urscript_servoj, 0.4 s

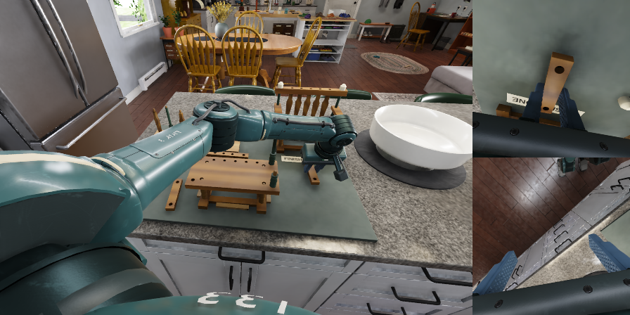R joints 155 63 -117 103 -55 115 -139, 337 -333 407, 0 0 -100, 0 100 0, 110. L joints 80 14 -93 59 64 -78 84, 630 128 39, 28 20 -94, -57 82 0, 24. Torso joints 484. Base. Head 36 41. Camera 98 49 501, 61 44 -65, 59 -81 0
servoj([2.7045, 1.0960, -2.0406, 1.7964, -0.9570, 2.0036, -2.4234]) # right
rq_move(0) # right
servoj([1.3953, 0.2458, -1.6197, 1.0330, 1.1149, -1.3577, 1.4722]) # left
rq_move(200) # left
set_torso([0.484])
set_base([0.000, 0.000, 0.0000])
set_head([0.6264, 0.7138])

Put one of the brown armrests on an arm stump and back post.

servoj([2.7057, 1.0943, -2.0398, 1.7936, -0.9556, 2.0058, -2.4238]) # right
servoj([1.5147, 0.3239, -1.5999, 1.1946, 1.1855, -1.4810, 1.4947]) # left
rq_move(252) # left
set_torso([0.483])
